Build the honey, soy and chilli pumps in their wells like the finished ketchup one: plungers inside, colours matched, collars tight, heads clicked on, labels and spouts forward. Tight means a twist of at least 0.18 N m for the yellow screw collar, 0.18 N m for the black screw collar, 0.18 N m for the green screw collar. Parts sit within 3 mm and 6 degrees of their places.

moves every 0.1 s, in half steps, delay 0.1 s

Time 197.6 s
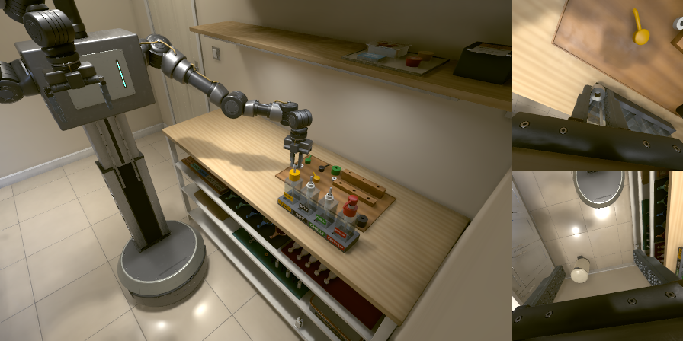C538 R377579424500600500575500566110e316483410 L538672481499600491587497450022e473614516

L487456457504518502500
L483444432506522500500
L482444428508520499500
L481446432506516496500
L486448445506512498500
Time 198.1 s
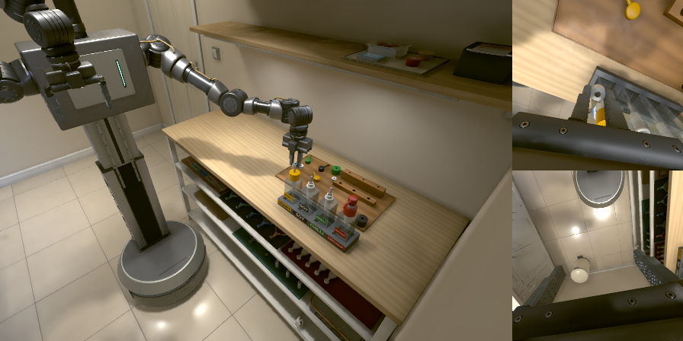C538 R377579423500600500575500566110e316483410 L535662468498600496579499438022e474608509

L490454455504510498500
L493458461502506498500
L495462463502504498500
L496464470502504498500
L496474472502502498500
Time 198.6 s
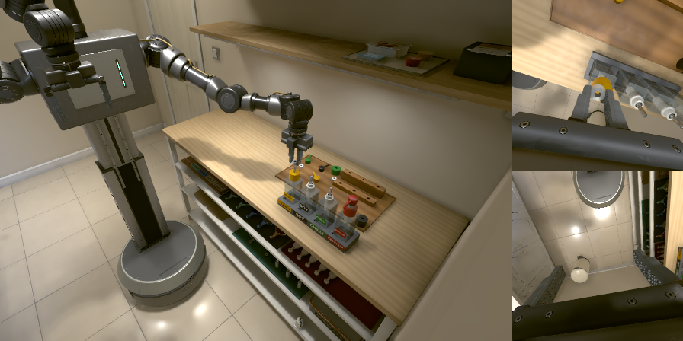C538 R377579424500600500575500566110e316483410 L533650457500600499574500433022e474600499

L496486478
L499494486
L500500496
hold
hold
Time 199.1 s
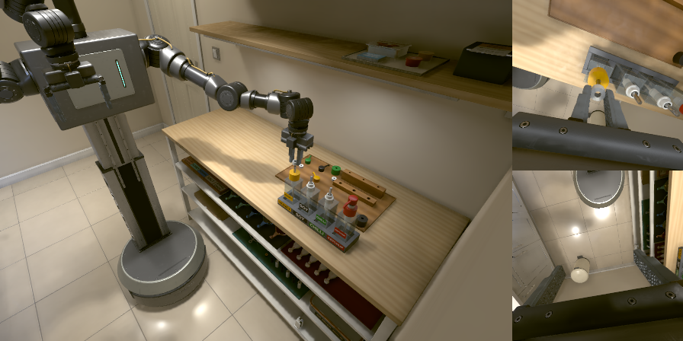C538 R377579424500600500575500566110e316483410 L533648454500600499574499433022e474598498

hold
L500500500502500500500
L500504500
L500506498
L498508498
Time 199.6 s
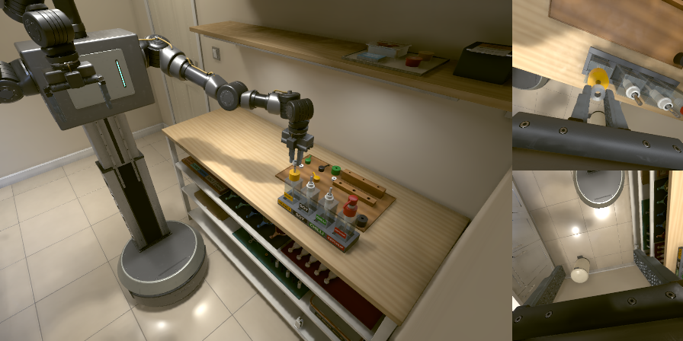C538 R377579424500600500575500566110e316483410 L533649454500600500574500433022e474597498

L500510498
L500510500
L500510500
L498510500
L498512500
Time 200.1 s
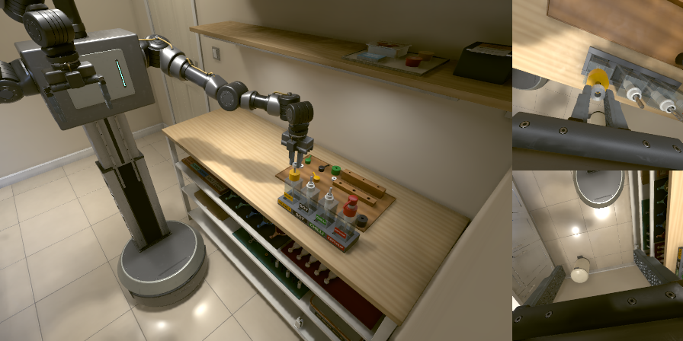C538 R377579424500600500575500566110e316483410 L533651454500600500574500433022e474597498

L500512500
L500510500
L500510500
L500510500
L500510500
